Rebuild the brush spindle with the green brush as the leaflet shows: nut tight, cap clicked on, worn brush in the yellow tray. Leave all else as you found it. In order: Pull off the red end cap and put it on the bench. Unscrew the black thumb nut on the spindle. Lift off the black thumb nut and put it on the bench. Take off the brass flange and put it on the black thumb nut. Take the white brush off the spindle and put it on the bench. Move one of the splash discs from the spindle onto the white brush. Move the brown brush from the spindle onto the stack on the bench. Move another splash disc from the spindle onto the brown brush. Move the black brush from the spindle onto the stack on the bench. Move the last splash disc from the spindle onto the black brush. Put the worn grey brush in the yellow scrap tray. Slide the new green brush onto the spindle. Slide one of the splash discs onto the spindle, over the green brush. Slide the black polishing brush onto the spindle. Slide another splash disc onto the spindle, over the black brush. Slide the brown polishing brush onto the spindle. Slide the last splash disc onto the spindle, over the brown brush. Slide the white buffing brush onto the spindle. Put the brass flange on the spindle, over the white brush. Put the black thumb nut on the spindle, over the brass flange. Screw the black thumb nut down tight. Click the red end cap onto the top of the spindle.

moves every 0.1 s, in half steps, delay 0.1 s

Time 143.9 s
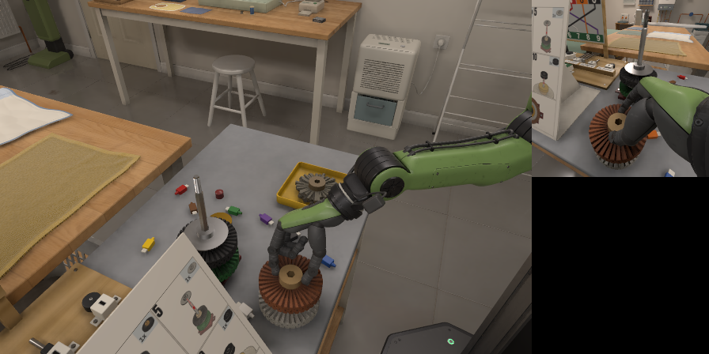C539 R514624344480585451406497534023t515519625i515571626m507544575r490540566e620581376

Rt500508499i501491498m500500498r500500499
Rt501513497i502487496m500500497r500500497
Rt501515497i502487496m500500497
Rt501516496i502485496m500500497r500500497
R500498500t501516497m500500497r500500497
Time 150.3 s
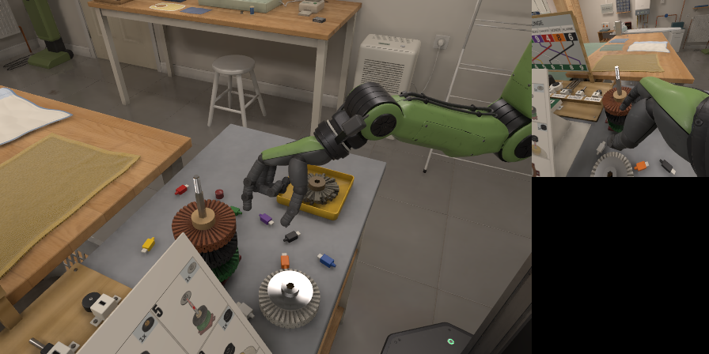C539 R506599352468578447412498548035t515512625i514581626m506544574r490540566e614581383

R528580468495496502500
R518580479
R510576489
R505570493
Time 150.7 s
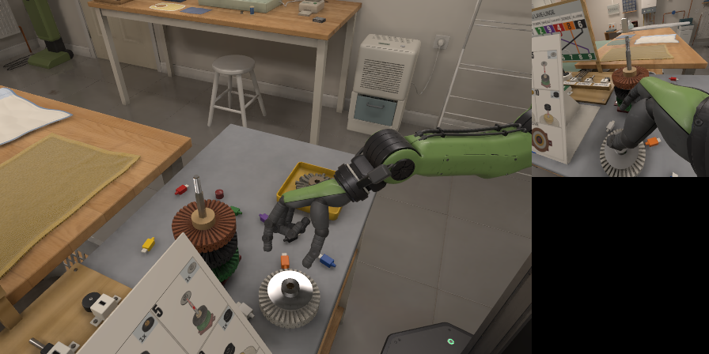C539 R514617345469576443411497545035t515512625i514581626m506544574r490540566e623580377

R503558497
R500542500
R499522502
hold
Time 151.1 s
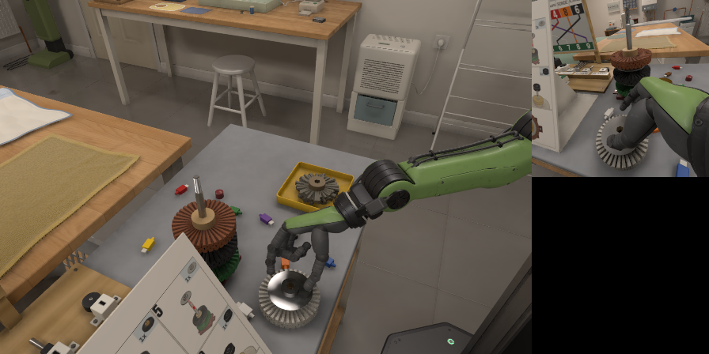C539 R514628344469576443411497545035t515512625i514581626m506544574r490540566e622580377

hold
hold
R501504498507496498500t500505500i501495500
R501510496513490494500
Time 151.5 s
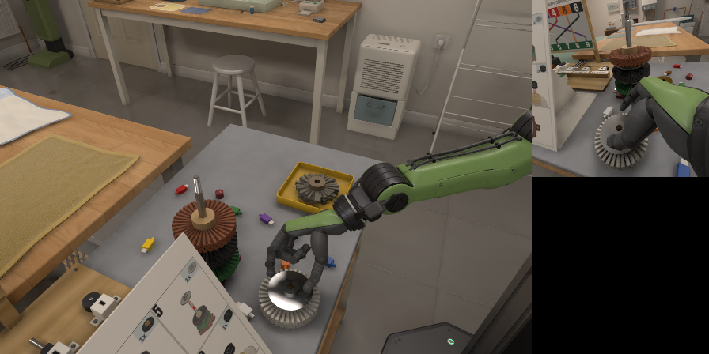C539 R514628344469576443411497545035t515512625i514581626m506544574r490540566e622580377

R499512496513490494500t500505500i501494500
R501512498510492495500t500504500i500494500
R503512499t500504500i500494500
R503510499503498499500t500504500i500494500
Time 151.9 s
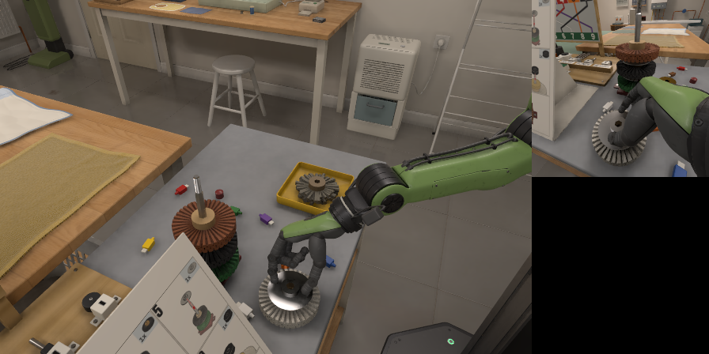C539 R515631344476582448408497539025t515518625i515573626m506544574r490540566e620581376

R501506498t500504500i500494500
Rt500505500i500494500
R500502500
Rt499505500i499499500
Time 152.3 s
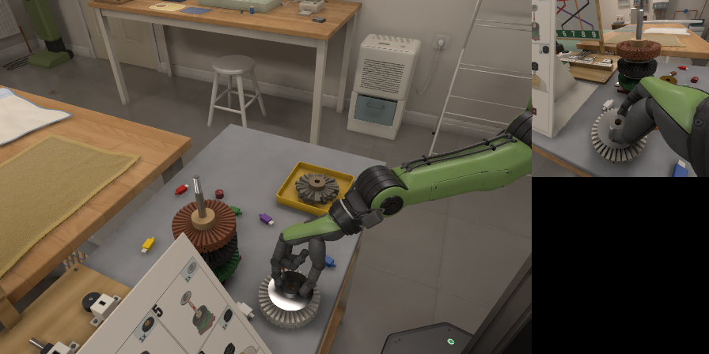C539 R515632344476582448408497538018t516523625i515567626m506544574r490540566e620581376

Rt499502499i500495499
Rt499506498i501491497m500500499r500500499
Rt500510497i502486496m500500497r500500497
Rt500512497
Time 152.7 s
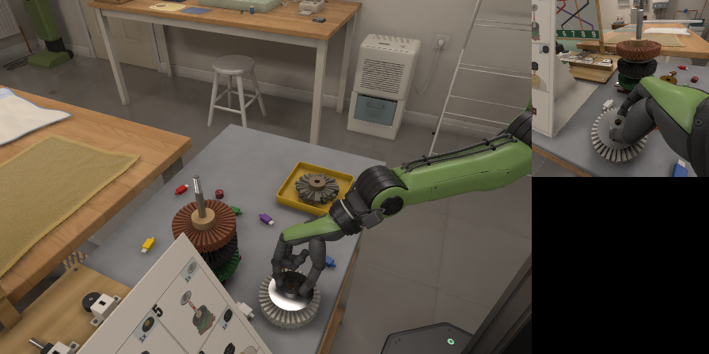C539 R515632344476582448408497538016t516523624i515565625m506544574r490540565e620581376

Rt500511498i501490498m500500497r500500497
Rt500506499i501494499m500500497r500500497
R500500500t500505500i501494499m500500497
R500498500t499505499m500500497r500501498
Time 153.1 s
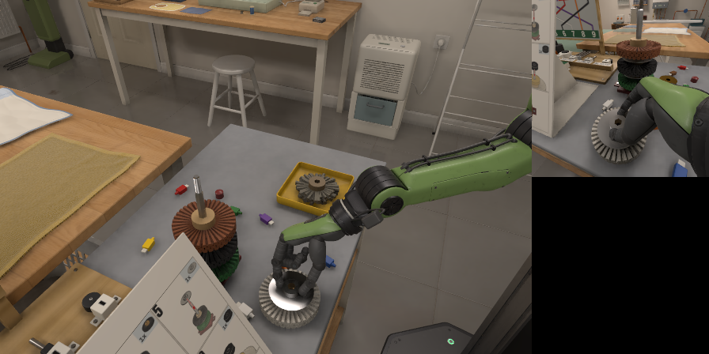C539 R515632344476582448408497538016t516523624i515565626m507544569r490540561e620581376

R500494500m500500497
R500484500r500501499
R499470497
R501448498
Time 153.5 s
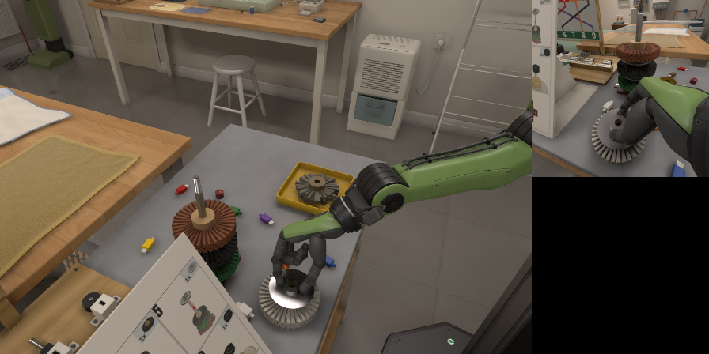C539 R515630344476582448408497538017t515523624i515565626m507544566r490541560e620581376

R500424500
R495404502500500500500t502506499m500500501
R489394502
R481390506t502507499
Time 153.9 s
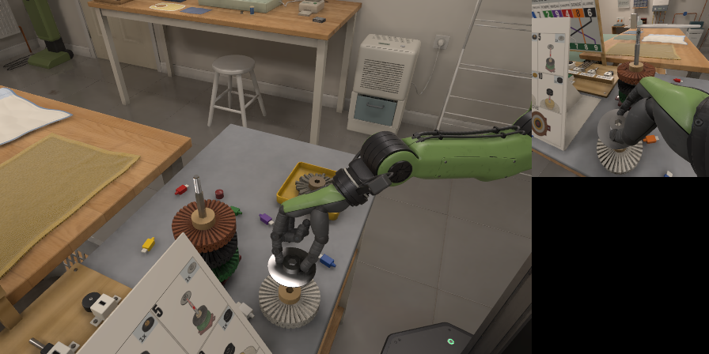C539 R514610344476582448408497538017t515523624i515565626m507544567r490541559e620581376

R471390511500502500500t501509499i501492498m500500499r500501499
R455394518498506499500t501510498i501491497m500501498r500501498
R442402526498510499500t500506499i500494498
R431410533498514499500r499500500
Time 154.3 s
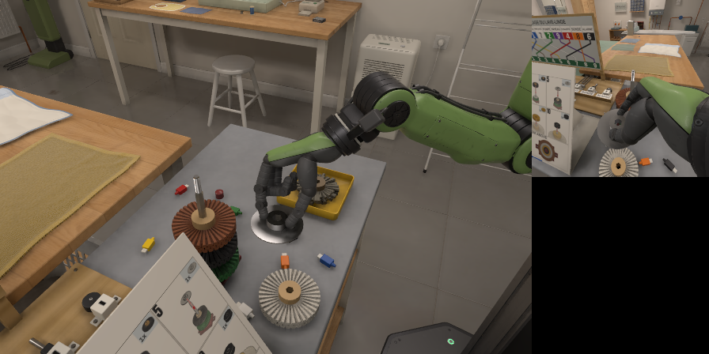C539 R507590347474582448409498541016t516524624i515565625m507545566r490542558e611581377

R424420535498516499500m500499501
R423436536499516497500i501494499r500500501
R426454535500516500500
R430478535500514500500
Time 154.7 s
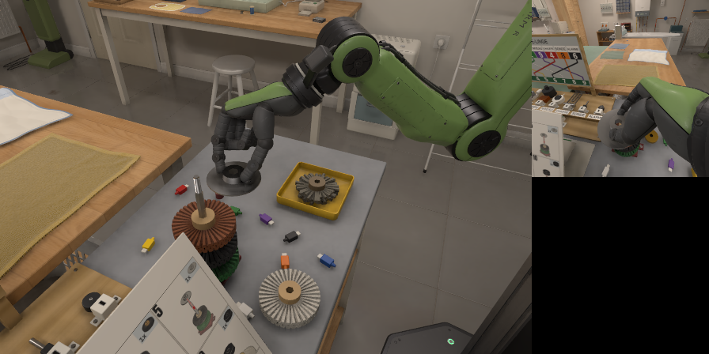C539 R491574354470581451414499551016t515523624i515566626m507544566r490542558e590577381

R435500532500512500500
R451516525t501507499i501492498
R469524516500504500500t501509499i501491498m500501499r500500499
R486524510t501510498i501490497m500501498
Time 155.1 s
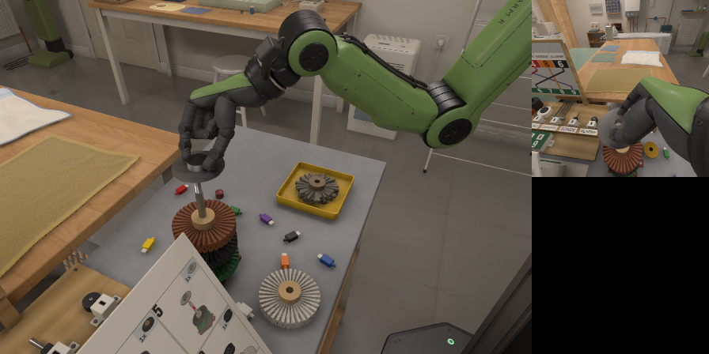C539 R478576360466582453418500558016t515524624i515565626m507544566r490542558e578573385

R496520505t501506499i501493499
R501512503t501505499i501494499m499500500
Rm500500501r500500501
Rm500499502
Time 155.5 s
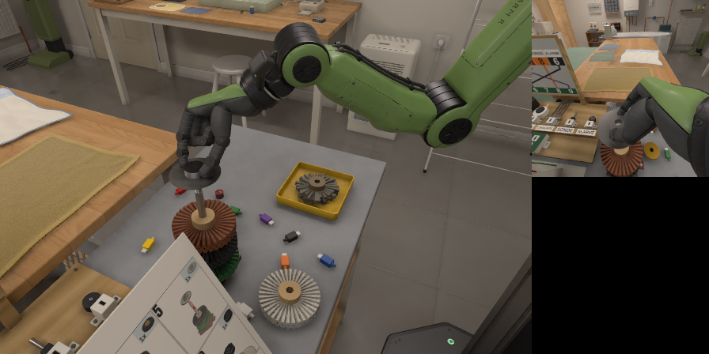C539 R477579361466581453418499558017t516523625i515566626m506545565r490542558e579573385

hold
R500502500499500502500
R502510501497502501500
R502522501
R502530501497502501500
